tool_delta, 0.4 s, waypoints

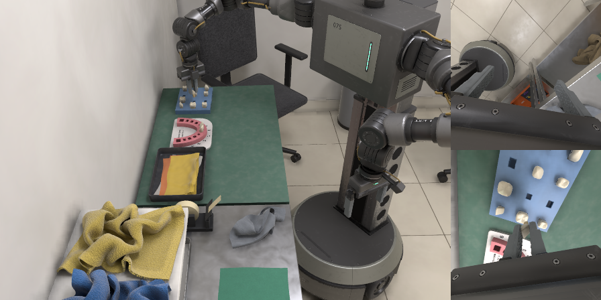R -188 992 1653, 0 100 0, 86 0 51, 14. L 361 947 894, 0 100 1, -89 0 -45, 108. Base. Camera 1096, -3 63 78, 100 5 0

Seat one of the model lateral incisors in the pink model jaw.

R435471500501499448486 L500500500 B500500500
